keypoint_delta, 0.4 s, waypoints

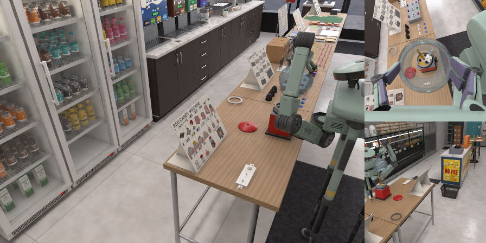R 584 515 1303, 28 76 59, 74 21 -63, 106. Base. Camera 998, -2 53 85, 100 3 0

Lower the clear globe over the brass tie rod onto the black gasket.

R511502571517504493492500501 B500500500
